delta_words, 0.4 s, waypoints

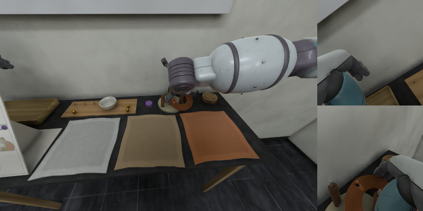R 107 345 454, -25 90 37, 88 6 47, 119, tips 22 -13 151, 30 136 148, 5 135 152. L -597 159 347, 0 100 0, 9 0 -100, 119, tips 21 13 152, 30 -130 154, 6 -130 154. Base. Head -5 42. Camera 418, 0 67 74, 100 0 0

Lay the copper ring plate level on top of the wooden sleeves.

R right 1 up 4 tipnear 1 tipright 1 close 5t500517503i500492502m501488502 L right 0 B500500500
